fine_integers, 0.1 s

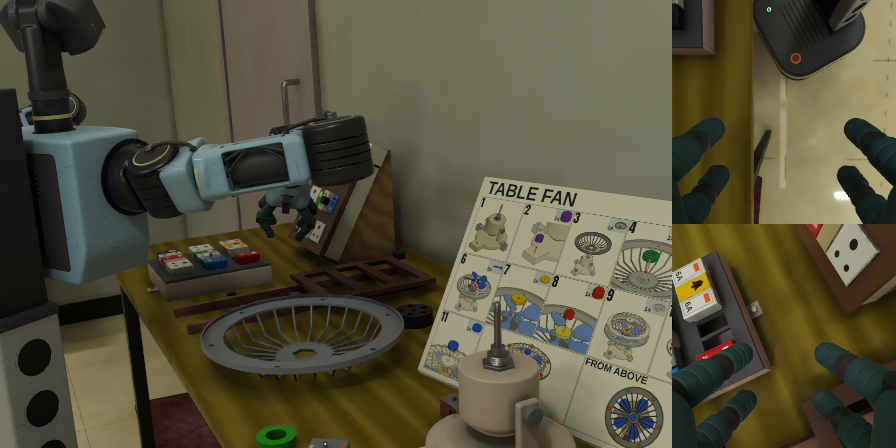R 437 -154 117, 35 44 -83, 58 -80 -17, 40, tips 19 -28 131, 19 28 130, -19 28 131, -19 -28 131. L 293 286 150, -13 -23 -97, -87 50 0, 78, tips 19 47 131, 19 -47 131, -19 -47 131, -19 47 131. Base. Camera -727 -1148 481, 78 58 -23, 59 -81 -6
43723,-15435,11700,-26112,-7721,-6840,3959,1857,-2791,13097,1857,2788,13044,-1857,2774,13070,-1857,-2761,13071,29288,28574,14993,14536,-25168,1942,7796,1903,4736,13107,1857,-4680,13094,-1857,-4727,13099,-1857,4689,13134,0,0,0

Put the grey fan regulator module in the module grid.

49984,-20972,10795,-26346,-5533,-7316,3984,1857,-2821,13102,1857,2856,13051,-1857,2841,13079,-1857,-2825,13081,29308,28579,14993,14544,-25183,1924,7839,1899,4749,13107,1857,-4710,13092,-1857,-4744,13112,-1857,4631,13131,4,-3,1
